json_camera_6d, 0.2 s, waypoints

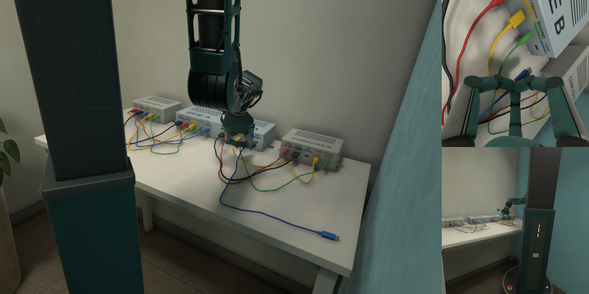R 91 -5 947, 35 65 67, 93 -22 -28, 1, tips 0 -10 136, 5 3 134, -9 5 137. Base. Camera 454, 5 -90 -43
{"arm": {"position": [0.091, -0.005, 0.947], "rotation": [0.036, -0.726, 0.686, 0.935, -0.219, -0.281], "gripper": 0.001, "thumb": [0.000, -0.010, 0.136], "index": [0.005, 0.003, 0.134], "middle": [-0.009, 0.005, 0.137]}, "base": [0.000, 0.000, 0.000]}

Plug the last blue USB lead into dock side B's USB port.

{"arm": {"position": [0.099, 0.005, 0.979], "rotation": [-0.037, -0.735, 0.677, 0.944, -0.248, -0.218], "gripper": 0.000, "thumb": [0.000, -0.001, 0.129], "index": [-0.004, -0.002, 0.127], "middle": [0.004, -0.002, 0.126]}, "base": [0.000, 0.000, 0.000]}
